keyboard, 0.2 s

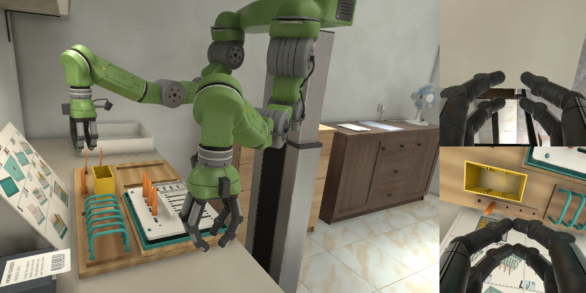R -400 282 858, 0 100 0, 67 0 -74, 0, tips 19 -7 146, 18 7 145, -18 6 146, -18 -7 146. L 3 318 474, 0 100 0, 90 0 44, 18, tips 18 16 146, 18 -17 147, -18 -17 147, -18 17 147. Base. Camera 1274, 2 28 96, 100 -7 0

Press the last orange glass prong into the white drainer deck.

R> a20 f22 w14 z14 thumb 0 -10 2 index 0 11 2 middle 0 13 1 ring 0 -13 1 L> x1
